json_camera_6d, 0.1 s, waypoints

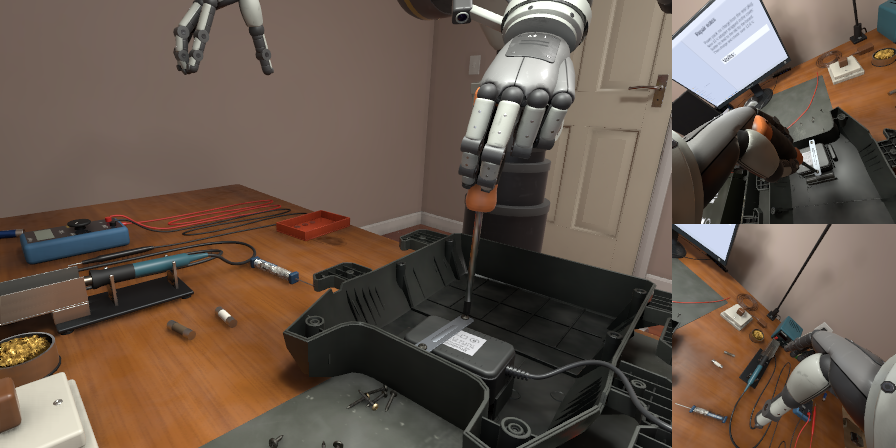R -126 -190 506, -1 95 30, -77 19 -61, 81, tips 13 -10 103, 18 89 104, 3 90 105, -11 90 102, -24 88 86. L 121 -41 350, -12 91 39, 43 -30 85, 19, tips 12 -22 104, 20 -53 104, 5 -55 103, -9 -36 47, -18 -35 43. Camera 254, 1 -95 -30
{"right": {"position": [-0.126, -0.190, 0.506], "rotation": [0.634, 0.238, -0.736, -0.774, 0.187, -0.605], "gripper": 0.081, "thumb": [0.013, -0.010, 0.103], "index": [0.018, 0.089, 0.104], "middle": [0.003, 0.090, 0.105], "ring": [-0.011, 0.090, 0.102], "little": [-0.024, 0.088, 0.086]}, "left": {"position": [0.121, -0.041, 0.350], "rotation": [-0.894, -0.273, 0.356, 0.431, -0.304, 0.849], "gripper": 0.019, "thumb": [0.012, -0.022, 0.104], "index": [0.020, -0.053, 0.104], "middle": [0.005, -0.055, 0.103], "ring": [-0.009, -0.036, 0.047], "little": [-0.018, -0.035, 0.043]}}

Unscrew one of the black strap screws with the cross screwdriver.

{"right": {"position": [-0.127, -0.189, 0.503], "rotation": [0.634, 0.239, -0.736, -0.774, 0.190, -0.605], "gripper": 0.081, "thumb": [0.013, -0.010, 0.103], "index": [0.018, 0.089, 0.104], "middle": [0.003, 0.090, 0.105], "ring": [-0.011, 0.090, 0.102], "little": [-0.024, 0.088, 0.086]}, "left": {"position": [0.126, -0.017, 0.357], "rotation": [-0.976, -0.085, -0.201, -0.160, -0.347, 0.924], "gripper": 0.005, "thumb": [0.015, -0.044, 0.097], "index": [0.019, -0.048, 0.102], "middle": [0.005, -0.050, 0.102], "ring": [-0.009, -0.036, 0.046], "little": [-0.018, -0.034, 0.043]}}
